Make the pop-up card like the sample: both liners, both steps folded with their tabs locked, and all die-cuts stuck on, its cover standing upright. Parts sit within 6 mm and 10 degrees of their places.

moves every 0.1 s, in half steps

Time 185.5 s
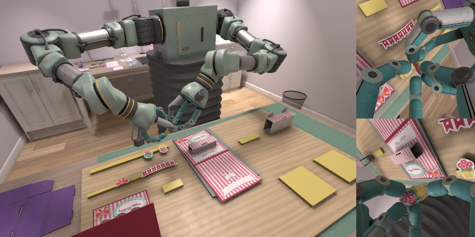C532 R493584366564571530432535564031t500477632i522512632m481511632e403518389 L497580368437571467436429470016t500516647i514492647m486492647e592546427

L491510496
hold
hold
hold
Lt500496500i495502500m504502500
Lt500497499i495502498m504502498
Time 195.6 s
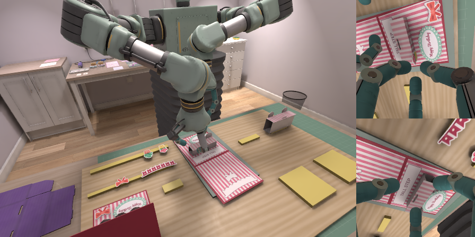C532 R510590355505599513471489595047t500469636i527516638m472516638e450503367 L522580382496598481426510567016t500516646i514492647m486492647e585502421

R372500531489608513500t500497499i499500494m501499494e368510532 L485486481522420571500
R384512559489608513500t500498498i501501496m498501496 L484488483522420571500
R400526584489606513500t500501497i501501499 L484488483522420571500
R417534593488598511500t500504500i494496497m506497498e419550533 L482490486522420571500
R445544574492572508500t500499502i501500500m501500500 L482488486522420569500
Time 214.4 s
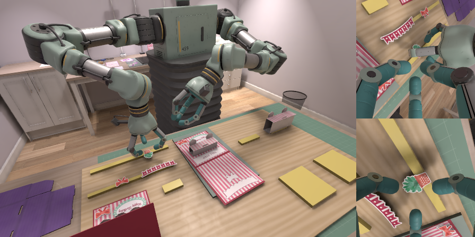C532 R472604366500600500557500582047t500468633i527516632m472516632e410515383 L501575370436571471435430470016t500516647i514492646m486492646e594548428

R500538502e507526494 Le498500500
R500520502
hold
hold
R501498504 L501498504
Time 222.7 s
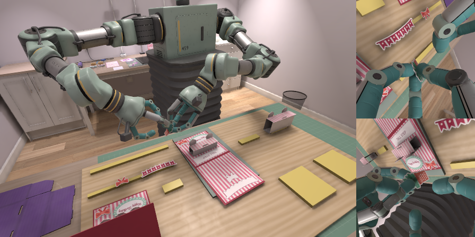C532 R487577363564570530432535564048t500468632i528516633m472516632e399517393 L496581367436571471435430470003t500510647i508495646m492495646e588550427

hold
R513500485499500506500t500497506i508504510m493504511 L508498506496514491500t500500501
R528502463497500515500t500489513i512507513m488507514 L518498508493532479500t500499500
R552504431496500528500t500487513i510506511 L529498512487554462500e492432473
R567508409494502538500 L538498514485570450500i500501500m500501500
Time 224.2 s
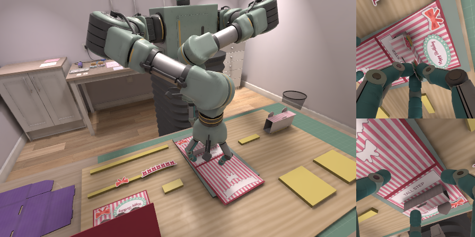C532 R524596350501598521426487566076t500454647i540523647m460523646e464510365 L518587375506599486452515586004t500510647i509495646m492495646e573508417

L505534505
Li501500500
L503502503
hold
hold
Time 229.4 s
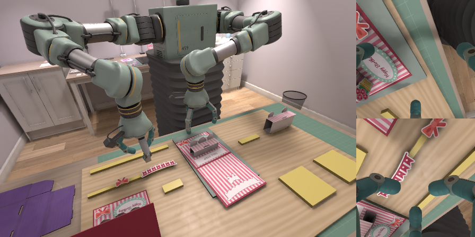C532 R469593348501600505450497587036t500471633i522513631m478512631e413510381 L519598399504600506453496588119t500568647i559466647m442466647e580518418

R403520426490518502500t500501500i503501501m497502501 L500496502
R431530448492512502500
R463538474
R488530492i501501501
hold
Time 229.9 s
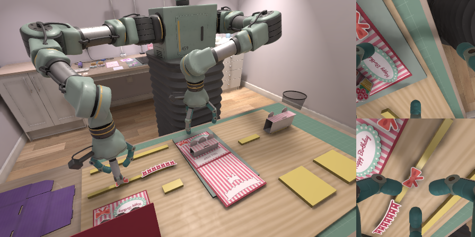C532 R455601337501600500458500591039t500472633i524513632m476514632e409514384 L519598399504600506453496588119t500568647i559466647m442466647e580518418

hold
hold
hold
hold
R499498504500502500500 B500500501
R495498507 L498498502500502500500 B500499503
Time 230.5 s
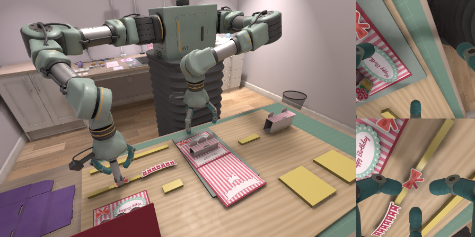C532 R455601337500600500458500591040t500472633i524514633m476514632e409514384 L519598399504600506453496588119t500568647i559466647m442466647e580518418

R492496510500504500500 L497498503 B500498506
R488496511498504500500 L495498503500504500500 B499496509
R483496514500506500500 L493498504498506500500 B499495511
R477496517500506500500 L493496504498506500500 B499495513
R474496520500506500500 L491496504500508500500 B499495515
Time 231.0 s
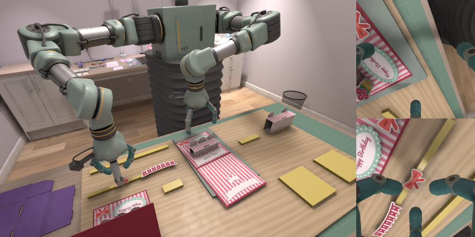C532 R455601337501600500458500591040t500472633i524514633m476514632e408514382 L519598399504600506453497588119t500568647i559466647m442466647e579517420

R474496522500508500500 L493496506500508500500 B499494517
R473496525500508500500 L491498506500508500500 B499492519
R469498526500510500500 L489498505500510500500 B498492520
R465498526500510500500 L484498504500510500500 B498492522
R462498529500512500500 L485498506500510500500 B498491523
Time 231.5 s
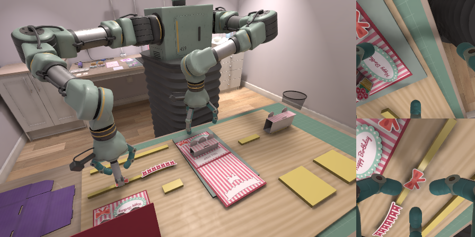C532 R456601337501600500458500591040t500472633i524514633m476514632e405515379 L519598399504600506453496588119t500568647i559466647m442466647e578517423

R462494531500510500500 L487496505498510500500 B498490524
R462496531500510500500 L487498505500512500500 B498490524
R460496530500512500500 L484498504500512500500 B499491524
R460498532500512500500 L485498506500512500500 B499491525
R462496531500512502500 L485498506500512500500 B498491525
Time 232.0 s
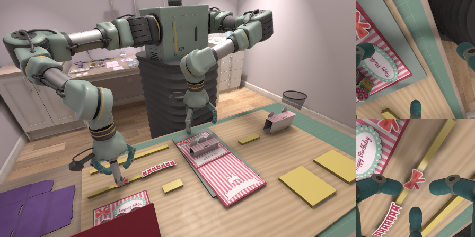C532 R455601336501600500458500591040t500472633i524514633m476514632e402517376 L519598398504600506453496588119t500568647i559466647m442466647e576517427

R462496531500512502500 L485496507500512500500 B498491524
R462496529500512500500 L485496507500510500500 B498491523
R462496529500510500500 L487496505500510500500 B499491522
R465498526500510500500 L486498503500510500500 B498491521
R467498526500510500500 L486498503500510500500 B499492520
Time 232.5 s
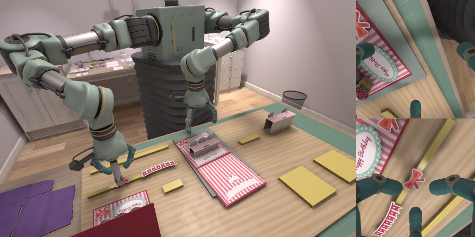C532 R455601337500600500458500591040t500472633i524514633m476514632e399520373 L519598399504600506453496588119t500568647i559466647m442466647e574516430

R470498523500508500500 L489498505498510500500 B499493519
R472496523500508500500 L491498506498508500500 B499494517
R478496519 L493498506500506500500 B498495514
R480496519500506500500 L493498506500506500500 B499495512
R481496517e487510515 L493496504 B499496510
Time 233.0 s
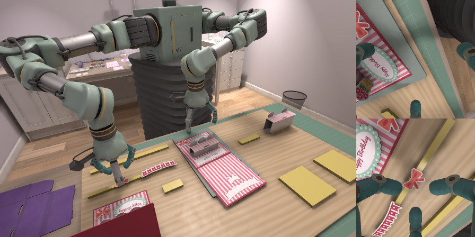C532 R455601337501600500458500591040t500472633i524514633m476514632e397521372 L519598399504600506453496588119t500568647i559466647m442466647e572516432

R486496511500504500500 L495498503500504500500 B500497508
R492498508 B500498505
R497496507498502500500
L498498502
hold
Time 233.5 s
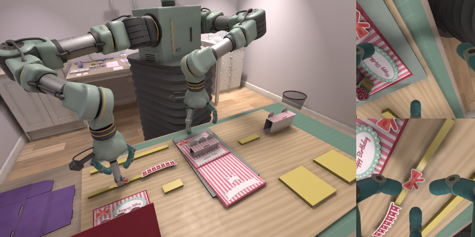C532 R455601337500600500458501591040t500472633i524514633m476514632e396522371 L519598398504600506453496588119t500568647i559466647m442466647e572516432

hold
hold
R500500502
R500520502
R500540502
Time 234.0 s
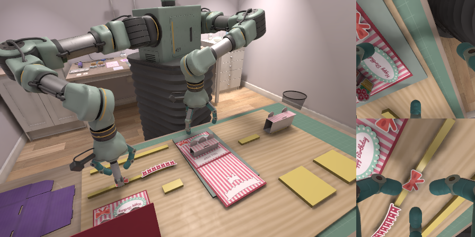C532 R455603337500600499458501591040t500472633i524514633m476514632e396522371 L518598398504600506453496588119t500568647i559466647m442466647e572516432

R500546502
R500538502
R500522502500500500500
hold
hold
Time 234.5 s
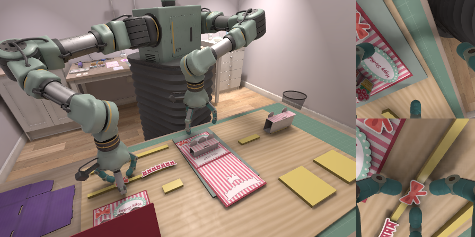C532 R455610337500600500458500591040t500472633i524514633m476514632e399522369 L518598398504600506453496588119t500568647i559466647m442466647e572516432

hold
Rt500505500i496498500m503498500 L500516502
Rt500506500m504498500 L500532500
Ri495497500m504498500 L500540500
Rt500503500i495497500m504498500 L500532500
Rt500502500i495497500m504498500 L500524502
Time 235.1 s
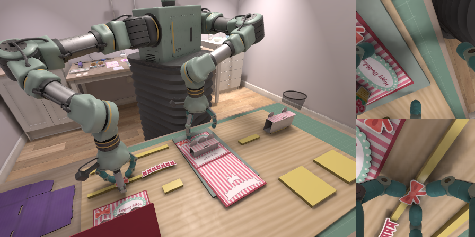C532 R455610337500600500458500591029t500478633i519511633m480512632e399522369 L519604398504600506453496588119t500568647i559466647m441466647e571520432

Rt500503500i495497500m504498500 L498518502
Rt500503500i500500499m501499501
R500496502t500504500m499500500 L501508504
R500490502t500504500 L501508504
R500478502t500504500
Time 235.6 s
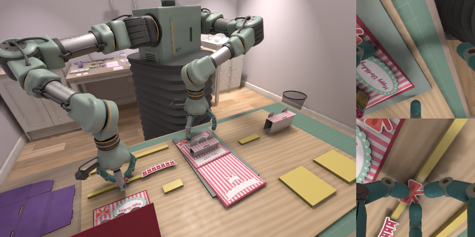C532 R455609337500600500458500591023t500483633i518510632m481511633e399522369 L518606398503600504453497588119t500568647i558466646m441466647e571521432

R507452503t500504500
R521432503t500504500
R563428506t500500499i498499500m503499499 Li502499501
R605436511502498500500i498499499
R638446513
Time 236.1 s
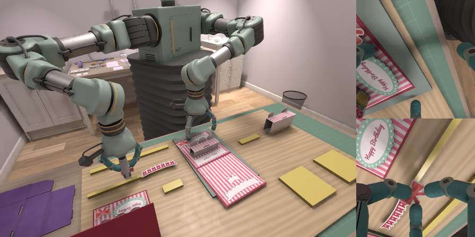C532 R464597337501600499458501591022t500485633i518511632m481511633e402520365 L518606398502600504453498588119t500568647i558466647m441466647e571521432

R651450515500496502500 Li503500500
R653452514
R651456515500498500500
R653468512500498498500
R654484508
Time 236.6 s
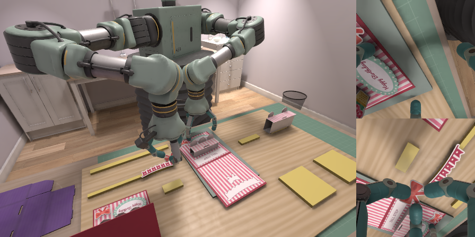C532 R498588339500600500456500590022t500484633i518510632m482511633e430513349 L518606398502600504453498588119t500568647i558467646m441466647e571521432

R652514502500496498500 Li503498501
R647540495
R637564491e653530486
R624570488500498500500e643534496
R600564489m501498499 Li504498500
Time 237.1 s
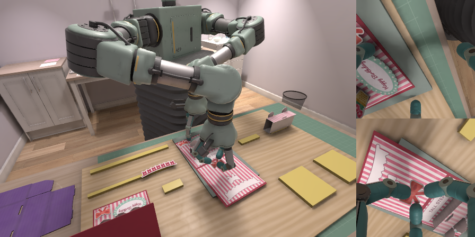C532 R530597338499600500454499589022t500484633i518510632m482511633e464515343 L518606398502600504453498588119t500568647i558466647m441466647e571521432

R572548492500498498500
R540526495 Li504498499
hold
hold
hold
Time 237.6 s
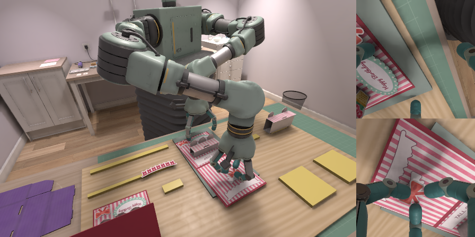C532 R540604336500600500454500589022t500484633i518510632m481510633e474519344 L518606398502600504453498588119t500568647i558466647m441466647e571522432

hold
Li505498500
hold
hold
R500498500
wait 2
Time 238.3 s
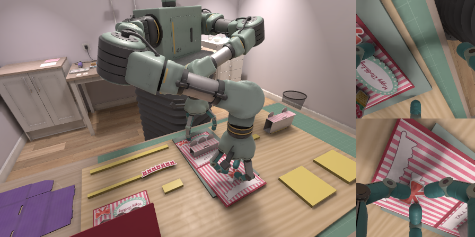C532 R540604336500600500454500589022t500484633i518510632m481510633e474520344 L518606398502600504453498588119t500568647i559466647m441466647e571522432

hold
R498514502 Li505498499
R497528503
R497534503
R497526503
R498516502
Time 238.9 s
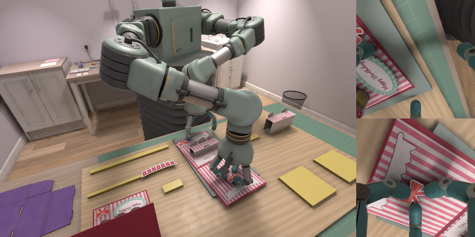C532 R539609336500600500454500589022t500484633i518510632m481510633e474523344 L518606398502600504453498588119t500568647i559466646m441466647e571522432

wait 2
Li505498500
hold
R498498502i499499500m501499500
R497498507i500499500m500499500
R495496507500500502500t500499500i501500500m499500500
R497494507510500506500t500498500i502502500m498501500
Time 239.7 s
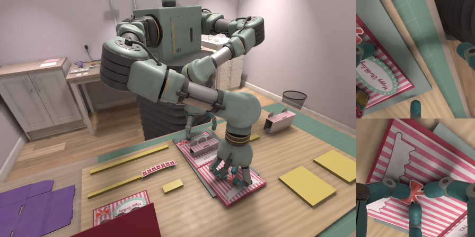C532 R539610336500600500454500589023t500483633i518510632m481510633e474523344 L518606398502600504453498588119t500568647i559466646m441466647e571522432

R499492504519500512500t500497500i503503500m497503500
R502490500528500516500t500496500i501501500
R502490498531500518500t500495500m499501500
R502492500523500511500
hold
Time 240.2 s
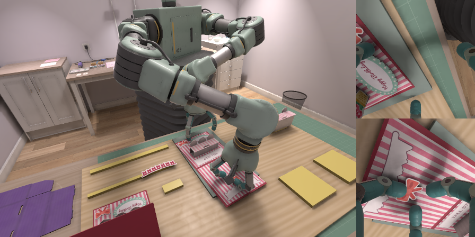C532 R539609337490598518455479587030t500478633i520512632m479512632e482524345 L519606398502600504453498588120t500568647i559466646m441466647e571522432

hold
Li505497500
hold
hold
R506500490500498502500t500505500i497498500m503498500
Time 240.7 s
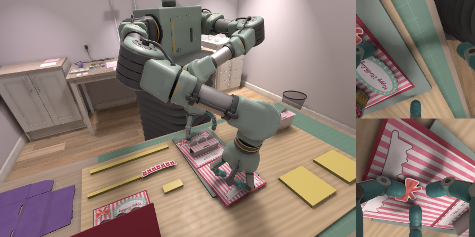C532 R539608337490598520455478586030t500478633i519512632m479512632e482524346 L518606398502600504453498588120t500568647i559466647m441466647e571521432

R511502483t500512500i490494500m510494500
R509502484m510494500
R505500493t500500499i499499499m501499499
Rt500500499i499499499m502499499
Rt500499500
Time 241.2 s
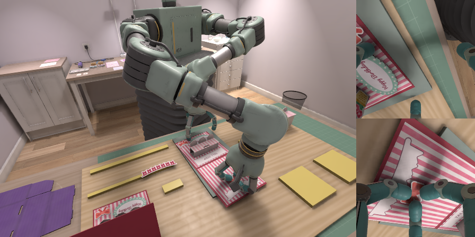C532 R540609334489597520454477586013t500486632i513507632m487507632e486525346 L518606398502600504453498588120t500568647i559466647m441466647e571521432

Rt500502500i497498500m503498500
Ri498499500
hold
hold
R498498502488500492500
R497500505476500487500m501500500
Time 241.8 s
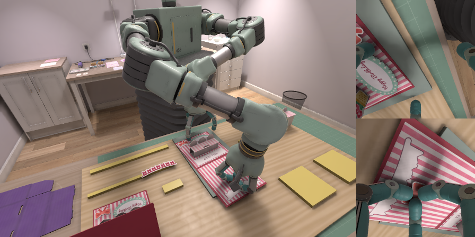C532 R540609334490598518454479586008t500487632i510506632m489506632e485525346 L518606398502600504453498588120t500568647i559466647m441466647e571521432

R495500507469500482500
R497498507469500482500t500501500i499499500 Li505497499
R497498505469500482500
R499498504472500484500t500501501i499500501m500500501
R499500506481500488500t500501500i499500500m501499500
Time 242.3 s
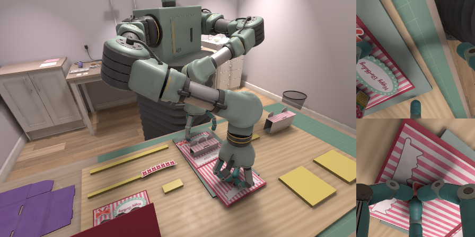C532 R540610334502600495453505588007t500488633i510505632m490506632e474523344 L518606398502600504453498588122t500568647i562464646m441466647e571522432

R501502504490500494500 Li501500500
Rt500502499i499499500m502499500 Li500501500
Rm501499500 Li499501501
Li498502501
hold
Li497502501
Li496503502
Ri501500501
Rt500501500m499500501 Li495503502
R499498504t500498500i503502501m497502501 Li495504502
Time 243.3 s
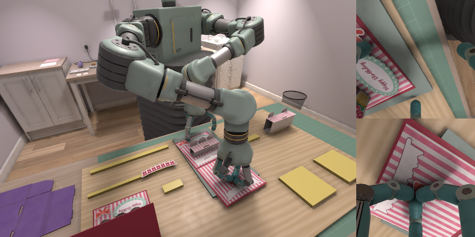C532 R540610334505599491453510588004t500489633i508505631m492505631e473523344 L518606398502600504453498588122t500568647i562464646m441466647e571522432

R499496504t500493500i507504501m493504501 Li494504502
R498494502t500491500i510505501m490506501
R500490502t500492500i509505501m491505501 Li493504502
R500478502502500502500t500496500m495503501 Li493505502
R500464502505500503500 Li492505502
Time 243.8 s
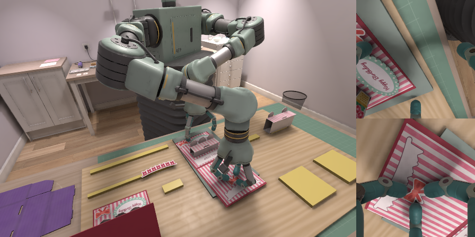C532 R540608334504600492453509588026t500479632i518510632m482510633e473522344 L518606397502600504454498589122t500568647i561465646m441466647e571522432

R500456502507500505500i500500501
R498458502507500505500 Li491505502
R500470502i499500500
Li491506502
R500492502 Li490506502
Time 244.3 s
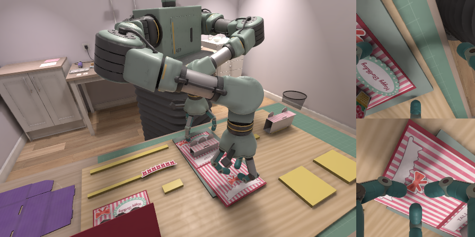C532 R540602334502600495453505588026t500479633i518511633m482511633e473518344 L518606397502600504454498589121t500568647i561465646m441466647e571522432

hold
Li489506502
R499498504
Li490506502
Li490506502
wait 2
Li492505502
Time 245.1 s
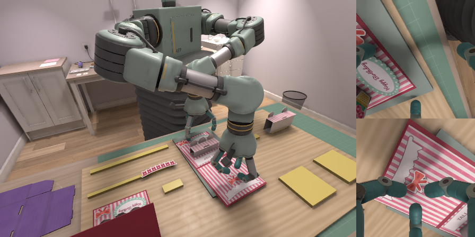C532 R540602334502600495453505588026t500479633i518511633m482511633e473518344 L518606397502600504454498589118t500568647i557467647m441466647e571522432

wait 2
Li494504502
hold
Li495504502
R498502502t500493500i506503500m494503500
R498512502502500502500 Li496503502
R499520504505500503500m495503500
R499524506507498505500 Li497503502
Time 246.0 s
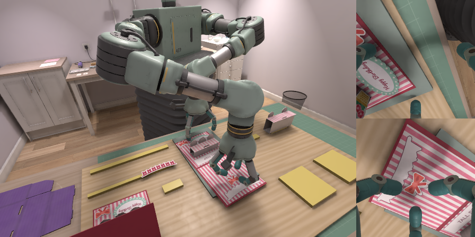C532 R540604334501600497453503588039t500472633i523513633m476514633e474519344 L518606398502600503453498588118t500568647i557467647m441466647e571522432

R497524507507498503500i501501500
R497522505
R498520502 Li497502501
R498518502 Li498502501
R500514502
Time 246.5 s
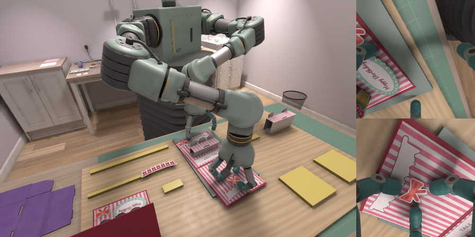C532 R540609335500600500452500588040t500472633i524514633m476514633e475523344 L518606398502600503453498588118t500568647i557467648m441466647e571521432

R500506502500500500500 Li499501500
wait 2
Li499501501
hold
Rt500506500i496497500m505497500 Li500501501
hold
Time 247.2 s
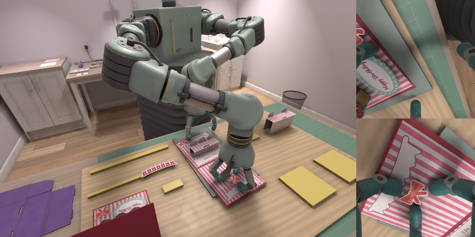C532 R540610335500600500452500588035t500475633i522513633m478513633e475523344 L518606398502600504453498588119t500568647i558467647m441466647e571522432

Ri496497500 Li500500501
Rt500503500i495498500m505497500
Ri495498500m505497500
Rt500503500i495498500m502499500
Rt500503500i500500499m500500499 Li501500500
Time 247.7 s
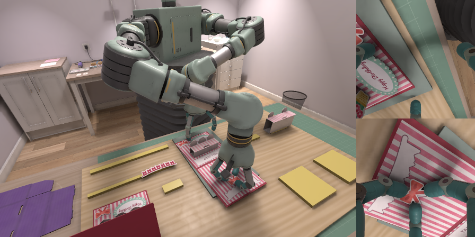C532 R540610335500600500452500588025t500480633i518510634m482510633e475523344 L518606398502600504453498588119t500568647i558466647m441466647e571522432

Rt500504500
R500500502t500504500
Rt500504500
Rt500504500 Li501500501
Rt500500499i498499499m502499499
hold
Rt500500499i497498499m503498499 Li502500501
hold
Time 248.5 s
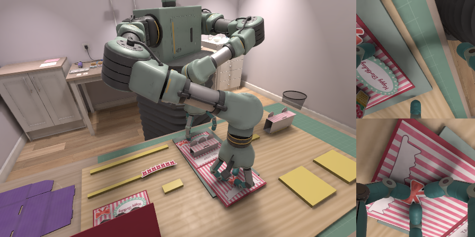C532 R540610335500600500452500588022t500484632i518510632m482510632e475523344 L518606398502600504453498588119t500568647i558466647m441466647e571522432

Li502499500
hold
hold
Li502499500
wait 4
R500496502 Li503499501
R500494502
R500490502
R500488502 Li503499500
R498486502
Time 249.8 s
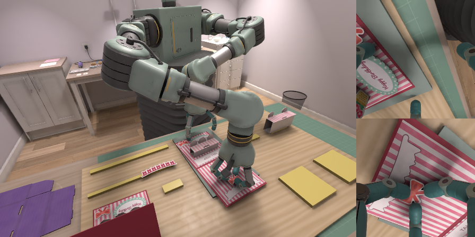C532 R540609335500600500452500588022t500484632i518510632m482510632e475523344 L518606398502600504453498588119t500568647i558466647m441466647e571521432

R498488502
hold
hold
hold
R500500508500502500500
R499504515 Li503498499
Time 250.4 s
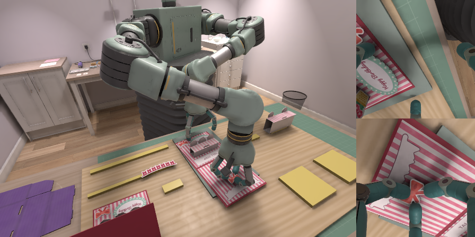C532 R540608336500600500453500588022t500484632i518510632m482510632e475522344 L518606398502600504453498588119t500568647i559466647m441466647e571522432

R499508515500502502500
R500510510
hold
R498502502
hold
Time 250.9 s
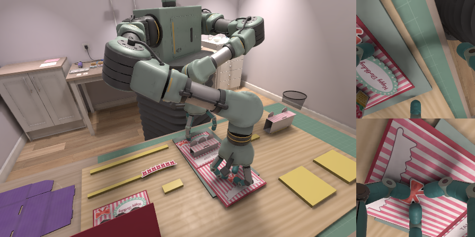C532 R540610337499600500453500588022t500484632i518510632m482510632e476523344 L518606398502600504453498588120t500568647i559466646m441466647e571522432

Li503498500
hold
Ri498500499m501500499
R499496504i499500500m501500500 Li504499501
R497496507t500499500i501500500m499500500
R497494507509500504500t500497500i502501500m498501500
R498492502521500512500t500496500i504502500m497502500
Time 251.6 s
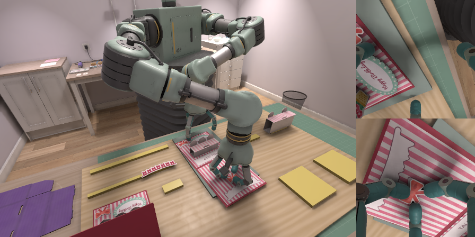C532 R539610337499600501453498588023t500483632i518510632m482510632e475523344 L518606398502600504453498588120t500568647i559466647m441466647e571521432

R502490500530500516500t500495500i503502500
R502490498531500518500t500496500i501501500m499501500
R502492500521500512500t500497500
R500494502512500506500
hold
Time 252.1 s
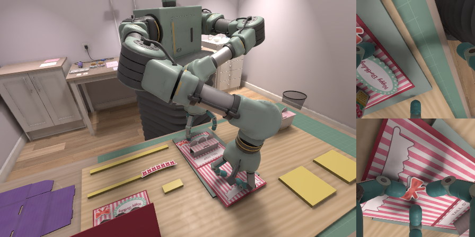C532 R540608337489597520454478586030t500477632i520512632m480512632e483524346 L519606398502600504453498588119t500568647i559467647m441466647e571521432

Li504498499
hold
R500498500t500504500i497498500m503498500 Li504498499
R505500493t500512500i490494500m510494500
R509502486498500500500m510494500
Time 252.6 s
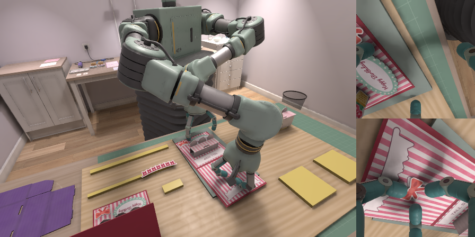C532 R540608337489597520454477586022t500482632i517510632m483510633e484524346 L518606398502600504453498588120t500568647i559466646m441466647e571522432

R509502488t500500499i498499499m502499499
Rt500500499i498499498m502499498
Rt500499500i499500500m501500500
Rt500502500i497499500m503498500
Ri498499500
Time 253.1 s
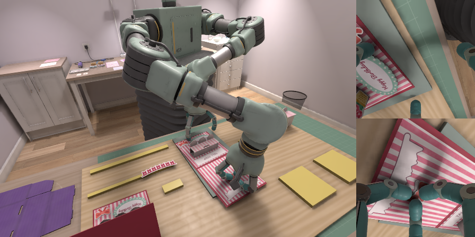C532 R541609335489597520454478586011t500486632i512507632m489507632e486525346 L518606398502600504453498588120t500568647i559466646m441466647e571522432

Rm502499499
Rt500502501i499499501m501500501
R498498502498500498500t500501500i499499500m501500500 Li503498500
R498498502488500492500t500502501i499500501m500500501
R497500503476500487500t500501499i498499499m502499499
R497498505470500484500t500501501i500500501m500500501
